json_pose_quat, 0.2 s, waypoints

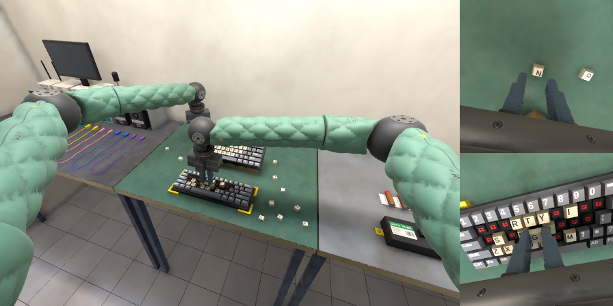R 659 186 49, 0 0 -100, -17 -99 0, 16. L 975 305 47, 0 0 -100, 43 -90 0, 28. Camera 152 18 572, 79 13 -60, 16 -99 0
{"right": {"position": [0.659, 0.186, 0.049], "rotation": [0.001, -0.996, 0.084, -0.001], "gripper": 0.016}, "left": {"position": [0.975, 0.305, 0.047], "rotation": [0.001, -0.976, -0.218, 0.000], "gripper": 0.028}}

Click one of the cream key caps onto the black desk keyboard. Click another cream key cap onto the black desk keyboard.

{"right": {"position": [0.659, 0.186, 0.048], "rotation": [0.000, -0.996, 0.084, -0.001], "gripper": 0.000}, "left": {"position": [0.975, 0.306, 0.047]}}
